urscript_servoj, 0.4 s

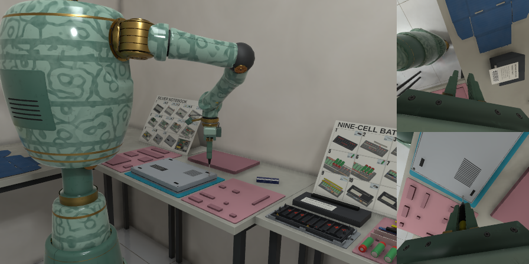R joints 82 55 -120 102 92 -64 136, 388 -316 118, 0 0 -100, 91 41 0, 12. L joints 42 90 -71 131 90 -79 18, 264 387 199, 1 0 -100, 76 65 1, 22. Torso joints 467. Base. Camera -789 -831 506, 88 42 -22, 43 -90 1
servoj([1.4385, 0.9648, -2.0909, 1.7790, 1.6006, -1.1178, 2.3775]) # right
rq_move(227) # right
servoj([0.7319, 1.5634, -1.2426, 2.2810, 1.5665, -1.3724, 0.3185]) # left
rq_move(204) # left
set_torso([0.467])
set_base([0.000, 0.000, 0.0000])

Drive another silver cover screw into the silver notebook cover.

servoj([1.4446, 0.9665, -2.0887, 1.7941, 1.5934, -1.1395, 1.4346]) # right
rq_move(254) # right
servoj([0.7329, 1.5651, -1.2416, 2.2829, 1.5685, -1.3736, 0.3188]) # left
